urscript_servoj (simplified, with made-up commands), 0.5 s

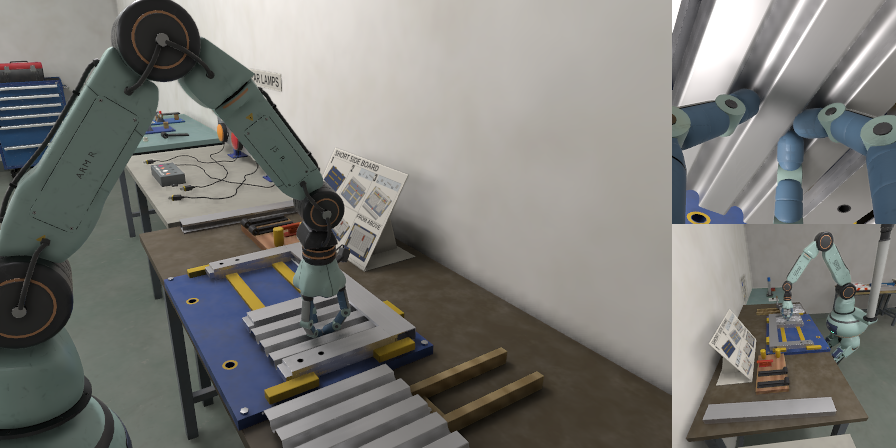R joints 16 19 117 11 34 79, 392 -107 819, 2 5 -100, -24 -97 -5, 21, tips 0 -26 146, 7 12 142, -11 12 143. Torso joints 181. Base. Camera -140 -718 1347, 64 68 -37, 72 -69 -1
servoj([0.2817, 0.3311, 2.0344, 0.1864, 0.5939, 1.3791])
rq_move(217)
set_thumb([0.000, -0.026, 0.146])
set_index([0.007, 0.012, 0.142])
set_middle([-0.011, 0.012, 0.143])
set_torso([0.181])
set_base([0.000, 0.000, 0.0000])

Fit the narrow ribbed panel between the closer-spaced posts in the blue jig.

servoj([0.2830, 0.3275, 2.0410, 0.1880, 0.5902, 1.3761])
rq_move(210)
set_thumb([0.000, -0.029, 0.147])
set_index([0.011, 0.013, 0.142])
set_middle([-0.014, 0.013, 0.143])
